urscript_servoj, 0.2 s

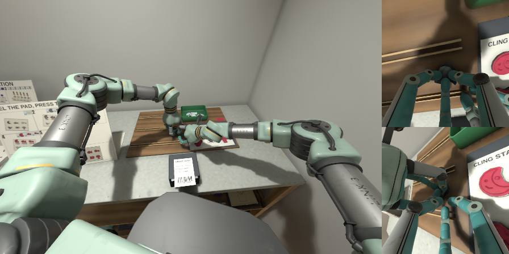R joints 87 5 -110 86 -134 25 33, 548 211 46, 31 73 -60, -16 -59 -79, 11, tips 0 -14 147, 12 7 146, -12 7 147. L joints 100 37 -118 82 -103 83 -31, 569 263 30, 0 1 -100, 66 -75 0, 9, tips 0 16 143, 13 -10 144, -4 -2 138. Torso joints 296. Base. Camera 107 25 537, 71 21 -67, 28 -96 0
servoj([1.5159, 0.0793, -1.9205, 1.5031, -2.3453, 0.4346, 0.5714]) # right
rq_move(235) # right
set_thumb([0.000, -0.014, 0.147]) # right
set_index([0.012, 0.007, 0.146]) # right
set_middle([-0.012, 0.007, 0.147]) # right
servoj([1.7441, 0.6380, -2.0555, 1.4344, -1.7966, 1.4428, -0.5325]) # left
rq_move(239) # left
set_thumb([0.000, 0.016, 0.143]) # left
set_index([0.013, -0.010, 0.144]) # left
set_middle([-0.004, -0.002, 0.138]) # left
set_torso([0.296])
set_base([0.000, 0.000, 0.0000])

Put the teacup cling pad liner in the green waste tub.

servoj([1.5169, 0.0795, -1.9212, 1.5029, -2.3432, 0.4336, 0.5705]) # right
rq_move(234) # right
set_index([0.012, 0.007, 0.147]) # right
servoj([1.7538, 0.6394, -2.0551, 1.4345, -1.7932, 1.4528, -0.5395]) # left
rq_move(255) # left
set_thumb([0.000, 0.010, 0.140]) # left
set_index([0.003, -0.002, 0.138]) # left
set_base([0.000, 0.000, -0.0001])
